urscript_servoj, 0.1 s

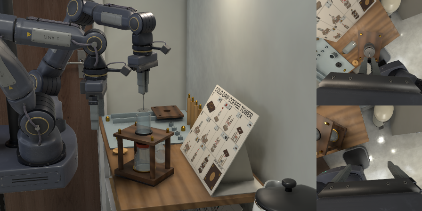R joints -2 -22 -10 119 -24 80 7, 241 -336 293, 0 0 -100, -20 -98 0, 110. L joints -45 44 7 66 -18 87 10, 409 -123 318, 0 1 -100, -70 -71 0, 10. Torso joints 506. Base. Camera 172 -1631 712, 18 94 -28, 98 -19 -1
servoj([-0.0264, -0.3838, -0.1764, 2.0848, -0.4169, 1.3996, 0.1292]) # right
rq_move(0) # right
servoj([-0.7853, 0.7674, 0.1189, 1.1546, -0.3055, 1.5100, 0.1711]) # left
rq_move(231) # left
set_torso([0.506])
set_base([0.000, 0.000, 0.0000])

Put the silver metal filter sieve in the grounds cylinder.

servoj([-0.0263, -0.3832, -0.1774, 2.0844, -0.4166, 1.3992, 0.1281]) # right
servoj([-0.7833, 0.7701, 0.1183, 1.1661, -0.3064, 1.4940, 0.1728]) # left
rq_move(255) # left
set_base([0.000, 0.000, -0.0001])
